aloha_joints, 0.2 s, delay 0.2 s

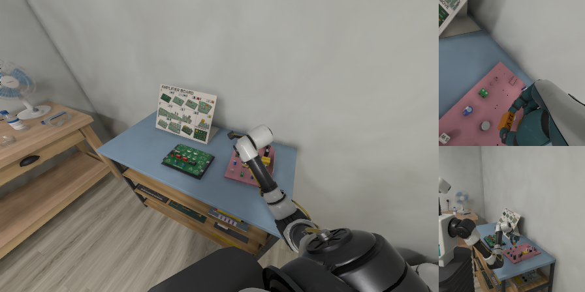R joints 16 26 115 4 -98 39, 467 -394 118, 0 0 -100, 80 -60 0, 13, tips 15 27 124, 15 65 125, 6 44 63, -10 42 56, -22 42 51. Torso joints 349. Base. Head -26 41. Camera 84 -41 636, 65 -33 -68, -44 -90 1
[0.272, 0.452, 1.999, 0.062, -1.712, 0.682, 0.14, 0.015, 0.027, 0.124, 0.015, 0.065, 0.125, 0.006, 0.044, 0.063, -0.010, 0.042, 0.056, -0.022, 0.042, 0.051, 0.349, 0.000, 0.000, 0.000, -0.450, 0.720]

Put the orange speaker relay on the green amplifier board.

[0.331, 0.329, 1.959, 0.088, -1.654, 0.420, 0.00, 0.016, 0.041, 0.120, 0.017, 0.052, 0.121, 0.006, 0.045, 0.063, -0.010, 0.043, 0.056, -0.021, 0.042, 0.051, 0.349, 0.000, 0.000, 0.000, -0.448, 0.721]
